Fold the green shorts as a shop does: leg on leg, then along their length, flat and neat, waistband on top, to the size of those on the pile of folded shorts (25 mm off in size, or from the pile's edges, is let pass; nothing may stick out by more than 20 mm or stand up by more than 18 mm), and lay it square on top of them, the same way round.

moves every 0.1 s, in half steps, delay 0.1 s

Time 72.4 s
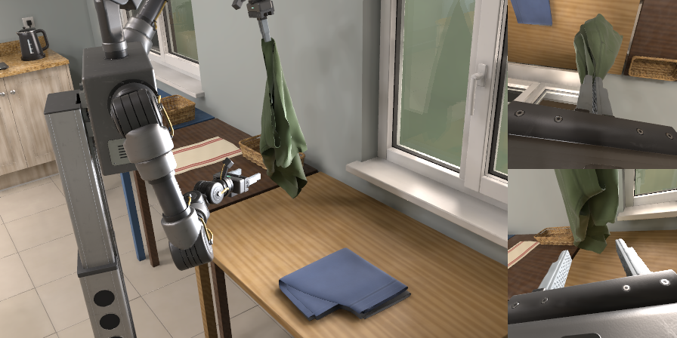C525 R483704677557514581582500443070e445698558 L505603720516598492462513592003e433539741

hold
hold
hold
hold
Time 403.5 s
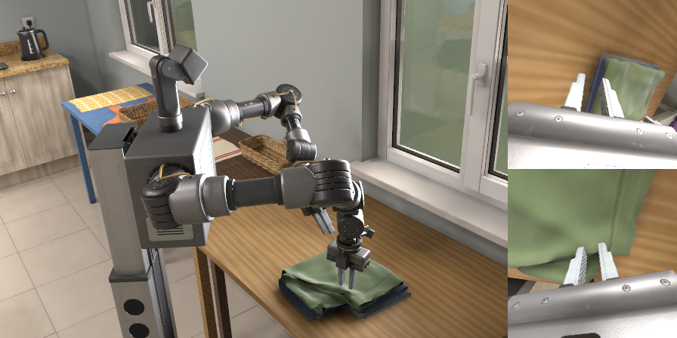C525 R549750574497600503582504443020e533642527 L546750645541585467547450428024e518659725

R494520500
R495522496
R498520495
R499518496
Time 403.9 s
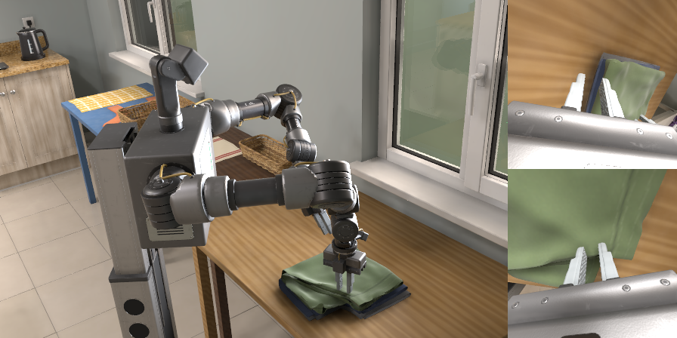C525 R548754574500600500584500446020e533645529 L546750645541585467547450428024e518659725

R499516497e501520492
R499514497e500524494
R499514497e500526487
R499510497
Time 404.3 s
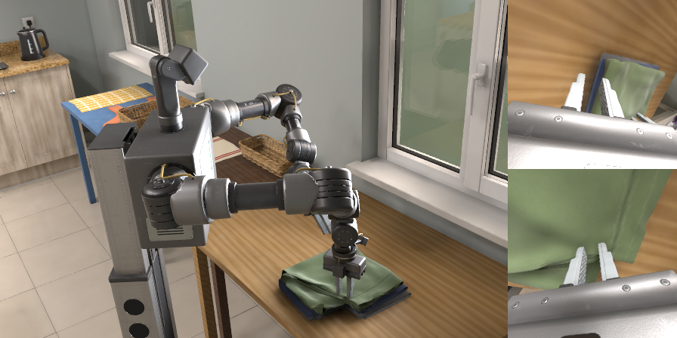C525 R548757574500600500584500446020e533649528 L546750645541585467547450428024e518659725

R498508499
hold
hold
hold
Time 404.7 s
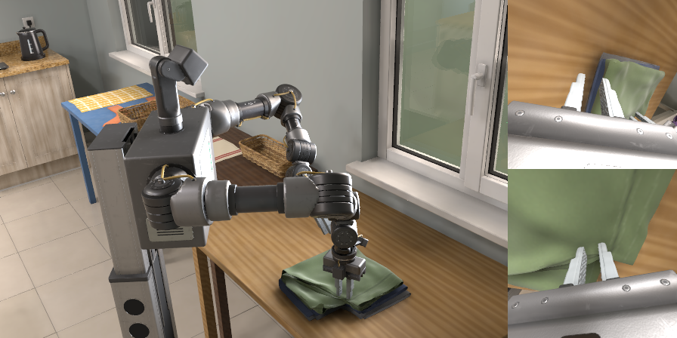C525 R548758574500600500584500446020e533650527 L546750645541585467547450428024e518659725

hold
R501494498
R498484499
R497474501
R494468504
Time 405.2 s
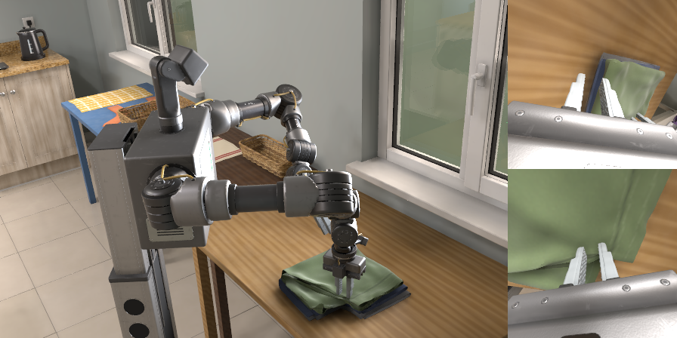C525 R548756573500600500584500446020e533649527 L546750645541585467547450428024e518659725

R486468510
R477472515
R469480521
R466490522
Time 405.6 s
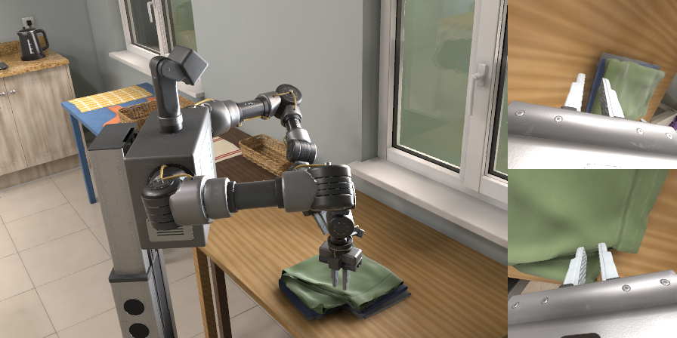C525 R544750576500600500584500446020e533644527 L546750645541585467547450428024e518659725

R466496522
R467500520
R472504518
R477506515
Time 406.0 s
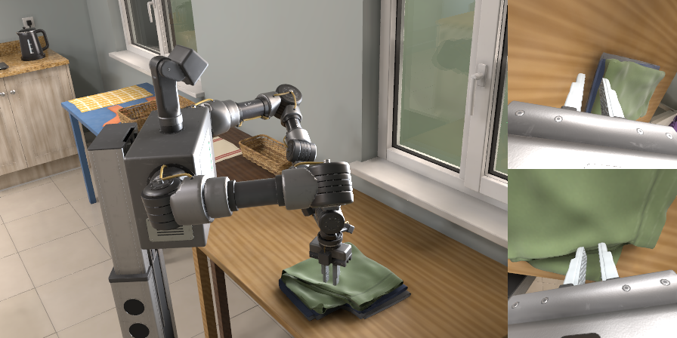C525 R538750580500600500584500446020e533644530 L546750645541585467547450428024e518659725

hold
hold
hold
R499504502
R497510501
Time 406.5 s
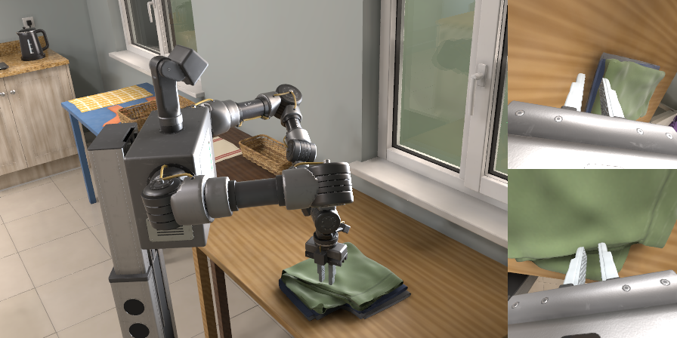C525 R536750581500600500584500446020e533645531 L546750645541585467547450428024e518659725

R497516501
R497518501
R497520501
R498520499
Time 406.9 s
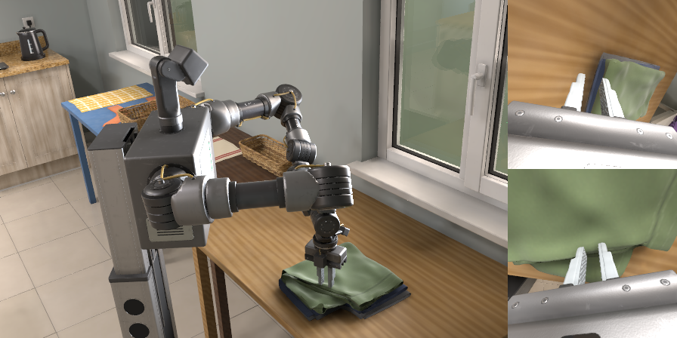C525 R535754582500600500584500446020e534648532 L546750645541585467547450428024e518659725

R498520499
R498518499
R498516499
R499514497
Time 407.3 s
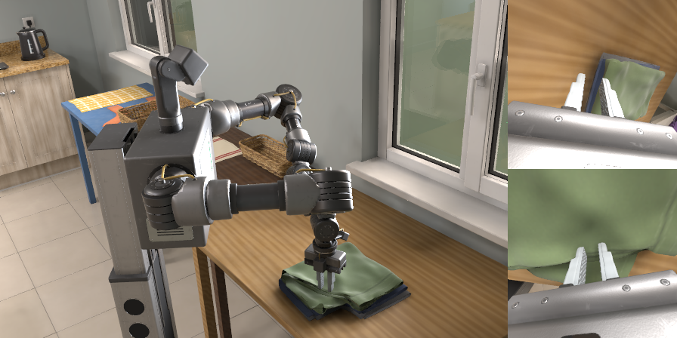C525 R535757582500600500584500446020e534651532 L546750645541585467547450428024e518659725

hold
hold
R498504499
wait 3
R499494497
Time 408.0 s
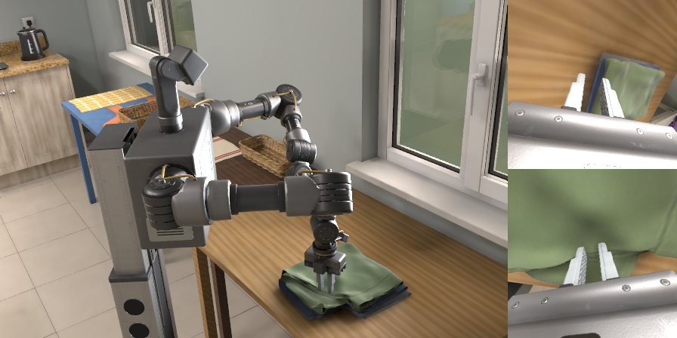C525 R535758582500600500584500446020e534651532 L546750645541585467547450428024e518659725

R501484498
R500472500
R497466503
R486464510500502500500
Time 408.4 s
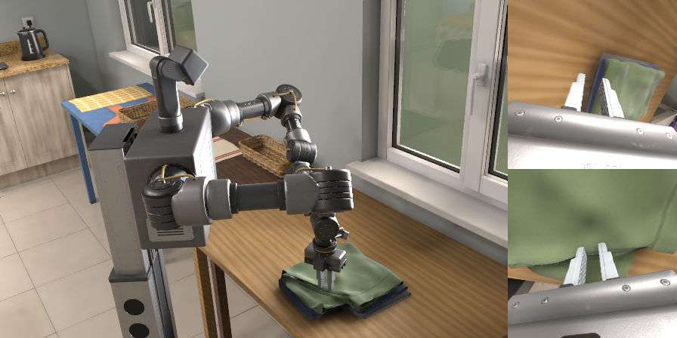C525 R535754582500600500584500446020e534648532 L546750645541585467547450428024e518659725

R475470516
R466480522500502500500
R466486524498504499500
R466494524
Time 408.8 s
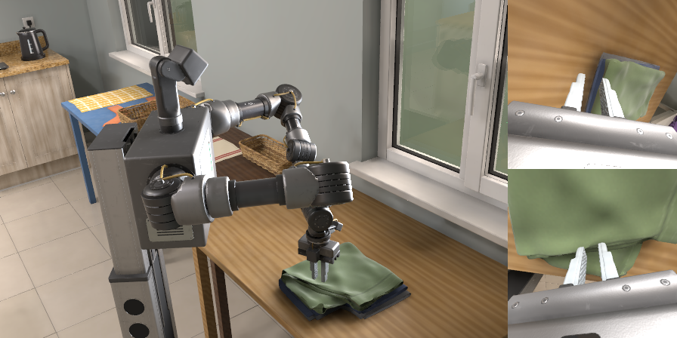C525 R529749585500600500583500444020e534645535 L546750645541585467547450428024e518659725

R467498526500504500500
R471502521500504500500
R477504515500504500500
R486504508
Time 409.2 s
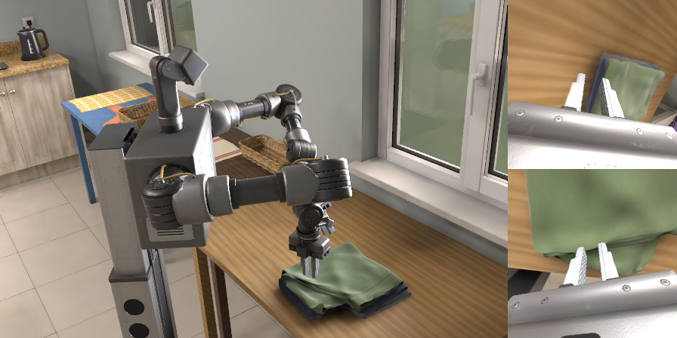C525 R524749589501600500581499442020e534646540 L546750645541585467547450428024e518659725

hold
R497500501
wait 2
R499504502
R497510501
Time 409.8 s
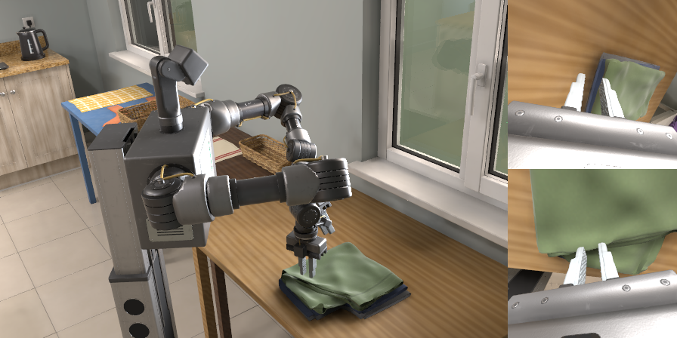C525 R523749590500600500581500442020e534647540 L546750645541585467547450428024e518659725

R497518503
R495520502500498500500
R496522501
R496522499500498500500
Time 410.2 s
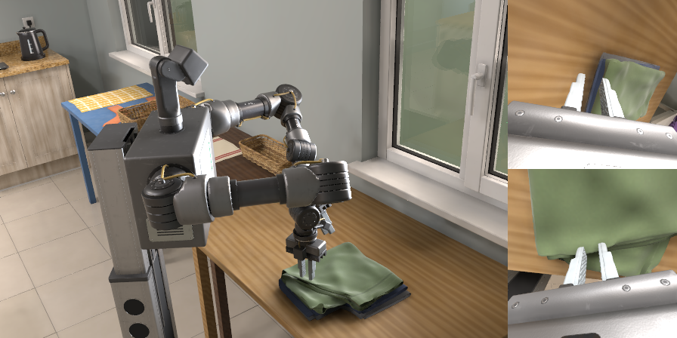C525 R522752590500600500582500442020e534649541 L546750645541585467547450428024e518659725

R498522499
R498520499
R498518499
R498516499
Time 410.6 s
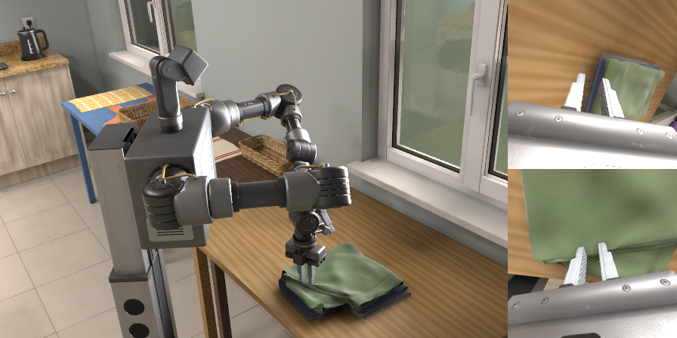C525 R522757590500600500582500443020e534653542 L546750645541585467547450428024e518659725

R498510499
hold
hold
R499502497
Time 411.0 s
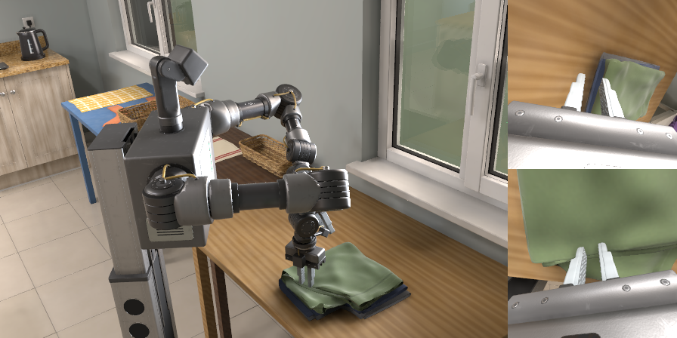C525 R522758590501600500582500443020e534654542 L546750645541585467547450428024e518659725

R499492497
R500482500
R500468500501502503500
R503462499502504505500
R506460489505508508500
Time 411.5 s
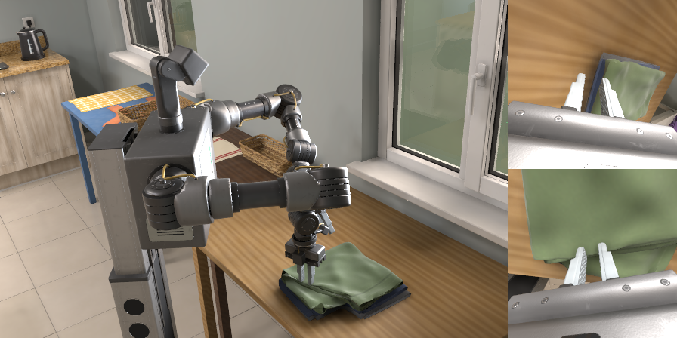C525 R522755590500600500582500442020e534652541 L546750645541585467547450428024e518659725

R512464479509510512500
R516468468512512513500
R519472460512514513500
R517482459512514513500
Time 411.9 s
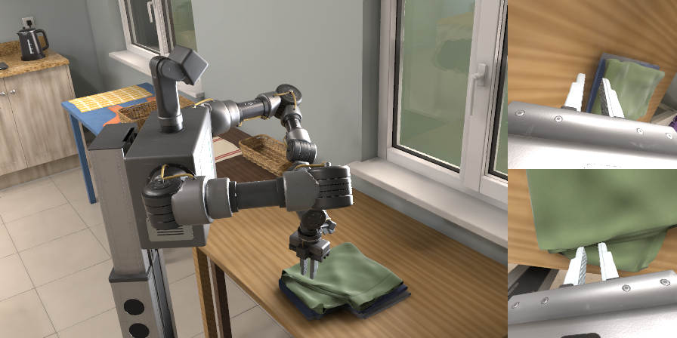C525 R524748587494600506578509438020e533647531 L546750645541585467547450428024e518659725

R518490462512514515500
R517496466512514513500
R517498466512514513500
R515500465513514511500
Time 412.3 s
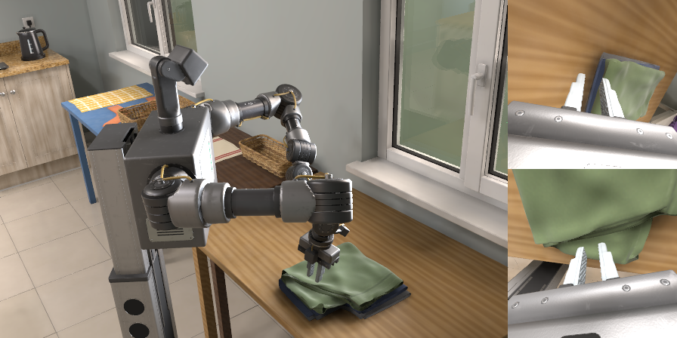C525 R527745579486598515570521432020e531648516 L546750645541585467547450428024e518659725

R514500467515514512500
R514500467515514512500
R514500467513512511500
R514500467513512511500
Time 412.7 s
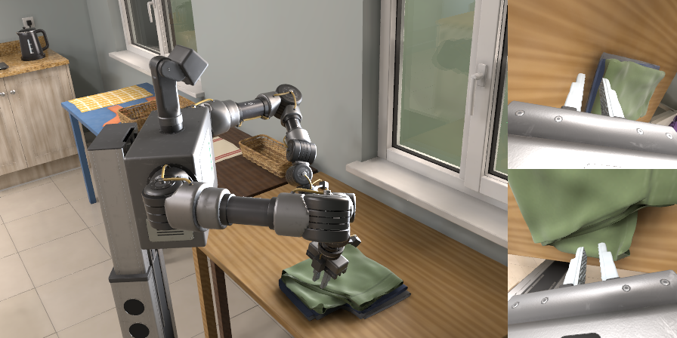C525 R530745573480595525561533428020e528650503 L546750645541585467547450428024e518659725

R513500471511512510500
R511500476510510508500
R506500483507506505500
R503500492
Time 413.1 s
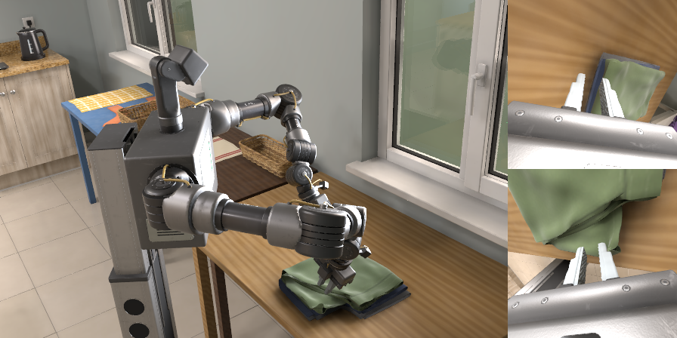C525 R533745567475590535553543427020e523653493 L546750645541585467547450428024e518659725

hold
hold
hold
hold
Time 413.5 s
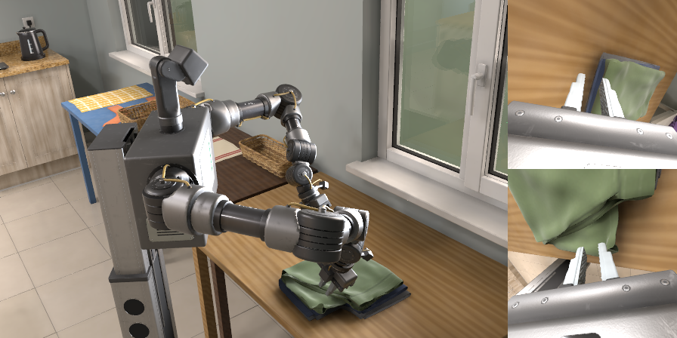C525 R533745566475590536552544427020e523653493 L546750645541585467547450428024e518659725

R502500501500500500514 L499498497501498503500
R506498502 L498496495502494505500
R509498505498500499500 L495492492502490505500
R512496507496502499500e509486516 L493490489504486508500
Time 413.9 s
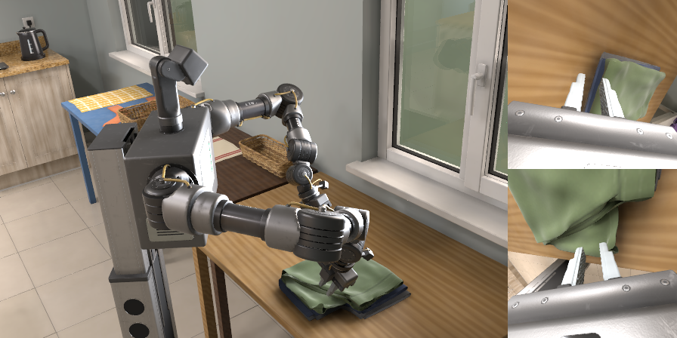C525 R534745567475590536552543426034e523653494 L546749645540587469551452429024e520658722

R516494510496502499500 L490488486505482508500
R519494513496502499500 L489488483507478511500
R524494515497502497500 L488488481506474513500
R528494517495502496500 L489486479508472514500
